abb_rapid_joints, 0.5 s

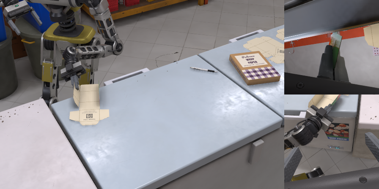R joints 67 33 -45 140 -107 84 31, 330 2 251, 33 68 -66, 90 -44 0, 110. L joints -6 18 -24 123 -47 -70 36, 454 260 37, 84 46 -30, -32 86 40, 0. Torso joints 405. Camera 1677 906 1044, -76 -21 -62, -25 97 -1
T_ROB_R: MoveAbsJ [66.6,32.8,-45.2,139.6,-107.2,83.9,30.9], vmax, fine, tool0;
T_ROB_R: g_MoveTo 110.0;
T_ROB_L: MoveAbsJ [-5.6,18.1,-24.2,122.8,-47.1,-69.7,36.3], vmax, fine, tool0;
T_ROB_L: g_MoveTo 0.1;
Set_torso [405.3];

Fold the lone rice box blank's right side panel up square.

T_ROB_L: MoveAbsJ [-5.6,11.9,-18.4,122.0,-45.2,-66.3,49.7], vmax, fine, tool0;
T_ROB_L: g_MoveTo 1.3;
